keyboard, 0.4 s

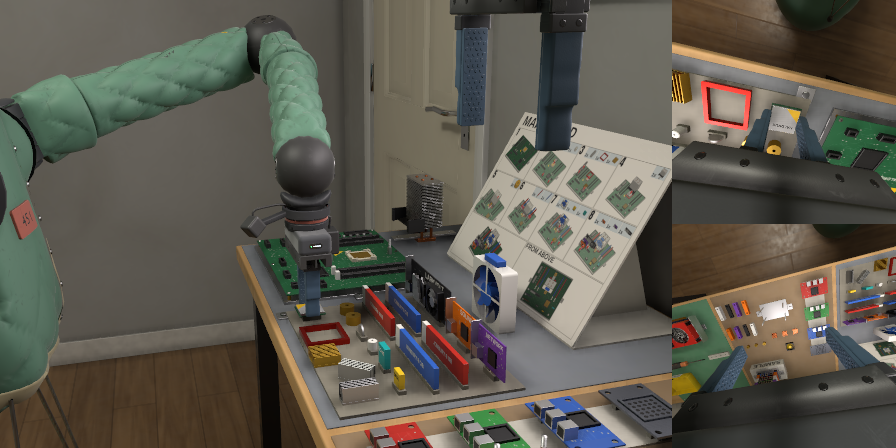R 122 72 513, 0 100 0, -26 0 97, 110. L -48 411 1001, 0 100 0, -25 0 97, 36. Base. Camera 435, -1 28 96, 100 2 0

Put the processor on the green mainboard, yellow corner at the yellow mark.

L> d6 r25 w16 x35
